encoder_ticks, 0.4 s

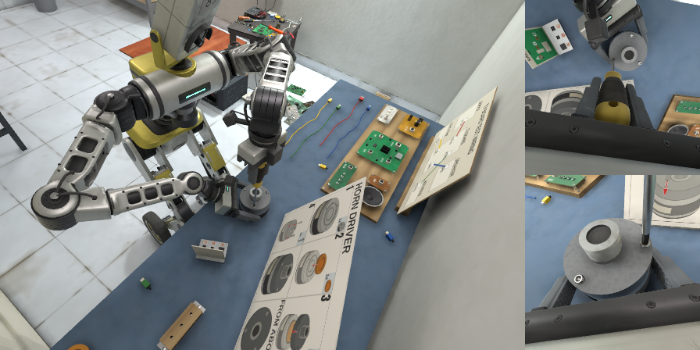R joints 83 56 -101 129 -150 31 56, 439 -52 805, 56 66 -50, 76 -65 -1, 92. L joints 124 -12 -106 45 -50 98 58, 464 -82 991, 0 0 -100, -5 100 0, 33. Torso joints 238. Base. Camera 749 -440 1538, -39 51 -77, 71 69 10
2998,2683,894,3519,337,2396,2687,92,3457,1913,840,2565,1475,3164,2709,33,238,0,0,2048

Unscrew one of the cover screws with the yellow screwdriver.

2995,2681,894,3516,334,2396,2688,88,3493,1901,746,2566,1571,3128,3311,18,239,0,0,2048
